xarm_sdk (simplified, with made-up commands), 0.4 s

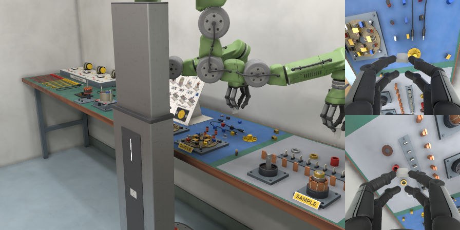R 399 -539 172, 0 0 -100, -92 40 0, 23, tips 19 -20 147, 18 20 147, -18 11 144, -18 -12 144. L 346 -102 170, 0 -1 -100, 98 -18 0, 24, tips 19 19 147, 18 -20 147, -18 -14 145, -18 13 145. Base. Camera -893 -1162 641, 60 74 -30, 78 -63 -2
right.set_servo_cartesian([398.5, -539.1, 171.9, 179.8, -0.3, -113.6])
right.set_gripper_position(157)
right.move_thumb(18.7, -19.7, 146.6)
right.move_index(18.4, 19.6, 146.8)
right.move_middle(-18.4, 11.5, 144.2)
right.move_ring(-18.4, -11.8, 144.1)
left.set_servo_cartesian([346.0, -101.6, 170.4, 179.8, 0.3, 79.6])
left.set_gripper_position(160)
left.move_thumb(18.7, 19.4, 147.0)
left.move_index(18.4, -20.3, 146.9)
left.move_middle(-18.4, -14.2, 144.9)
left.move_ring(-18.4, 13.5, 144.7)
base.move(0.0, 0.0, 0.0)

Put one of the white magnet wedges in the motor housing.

right.set_servo_cartesian([398.8, -539.1, 171.8, 179.9, -0.3, -113.6])
right.set_gripper_position(57)
right.move_thumb(18.7, -13.5, 144.5)
right.move_index(18.4, 8.8, 143.3)
right.move_middle(-18.4, 11.1, 144.1)
right.move_ring(-18.4, -11.5, 144.0)
left.set_servo_cartesian([346.3, -101.6, 170.3, 179.8, 0.4, 79.6])
left.set_gripper_position(58)
left.move_thumb(18.7, 13.8, 144.8)
left.move_index(18.4, -13.4, 144.7)
left.move_middle(-18.4, -14.4, 144.9)
left.move_ring(-18.4, 13.7, 144.7)
base.move(-26.8, 77.5, 0.0)
